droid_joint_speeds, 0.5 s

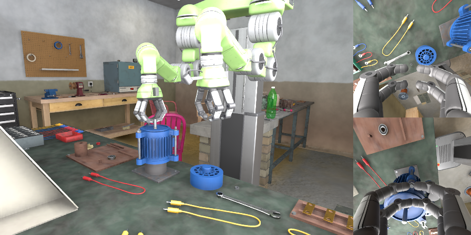R joints -17 -16 85 39 134 134 -20, 494 -51 175, 2 8 -100, -98 21 0, 6, tips 18 -11 131, 18 11 131, -18 6 129, -18 -6 129. L joints 4 -2 88 25 63 -155 126, 523 238 231, -8 3 -100, -42 -91 0, 15, tips 18 15 131, 18 -15 130, -18 -16 131, -18 16 131. Torso joints 805. Base. Camera 1076 573 356, -75 -64 -18, -65 76 1

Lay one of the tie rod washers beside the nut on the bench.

[0.01, 0.02, 0.09, -0.16, -0.15, 0.21, -2.23, 1.00, 0.000, 0.000, 0.000, 0.000, 0.000, 0.000, 0.000, 0.000, 0.000, 0.000, 0.000, 0.000, 0.00, 0.00, 0.00, 0.00, 0.00, 0.00, 0.00, 0.88, 0.000, 0.000, 0.000, 0.000, 0.000, 0.000, 0.000, 0.000, 0.000, 0.000, 0.000, 0.000, 0.000, 0.000, 0.000, 0.000]
